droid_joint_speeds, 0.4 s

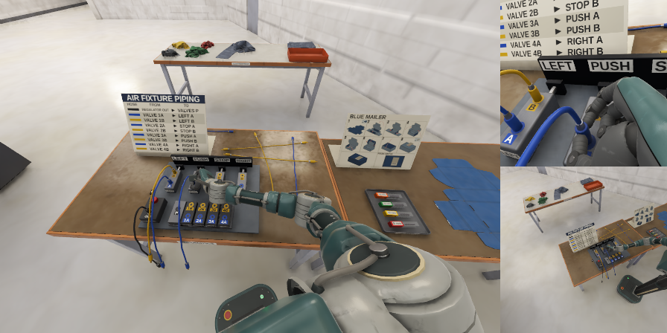R joints 35 24 -64 84 -8 -38 121, 622 45 923, 35 67 -65, 90 -42 5, 2, tips 20 35 106, 18 59 108, 6 44 67, -10 40 60, -19 36 57. Torso joints 845. Base. Head -23 50. Camera 121 -33 1561, 59 -25 -77, -39 -92 0

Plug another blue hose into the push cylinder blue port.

[-0.03, -0.04, 0.02, -0.08, -0.06, 0.06, 0.02, 1.00, 0.000, 0.000, 0.000, 0.000, 0.000, 0.000, 0.000, 0.000, 0.000, 0.000, 0.000, 0.000, 0.000, 0.000, 0.000, 0.000, 0.000, 0.000, 0.000, 0.00, 0.00]
